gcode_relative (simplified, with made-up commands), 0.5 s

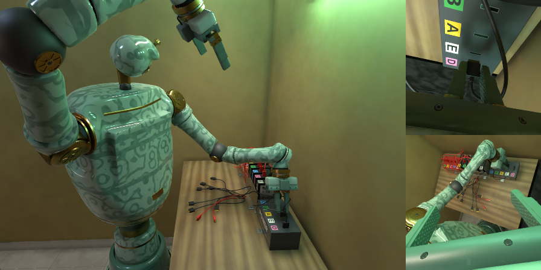R 368 21 690, 11 62 -78, 80 -52 -29, 110. L 557 229 131, 20 -39 -90, 87 49 -2, 21. Base. Camera 645 -542 700, -46 82 -34, 88 48 -2

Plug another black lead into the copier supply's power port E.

T2 G91 G1 X-0.1 Y0.3 Z-1.0 A0.3 B-0.3 C-0.3 S0.0
